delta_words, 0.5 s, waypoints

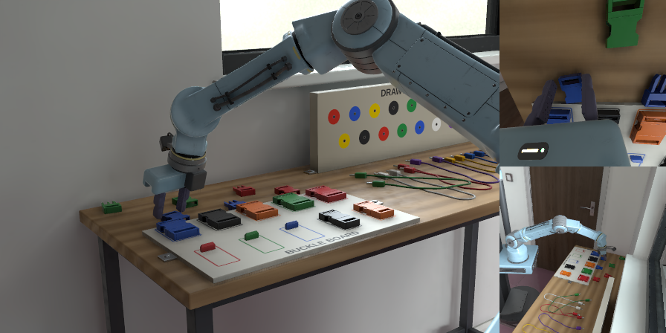R -144 336 1078, -23 94 25, 73 0 68, 41. Base. Camera 1160, -1 24 97, 100 3 0

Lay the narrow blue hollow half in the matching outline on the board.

R left 1 down 7 near 1 B500500500
